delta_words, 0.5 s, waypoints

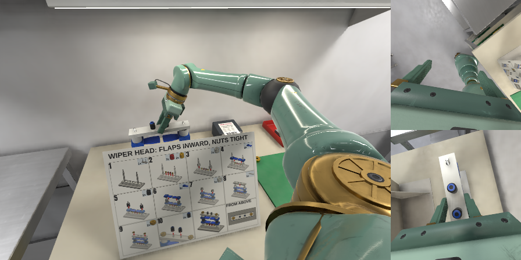R -130 369 540, -48 87 -11, -24 -1 97, 39. L -484 167 -67, 0 100 0, 66 0 75, 110. Base. Head -49 35. Camera 568, 0 58 81, 100 0 0

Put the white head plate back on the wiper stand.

R right 1 down 4 away 2 tipnear 1 tipleft 1 close 10 L right 0 B500500500 E501500
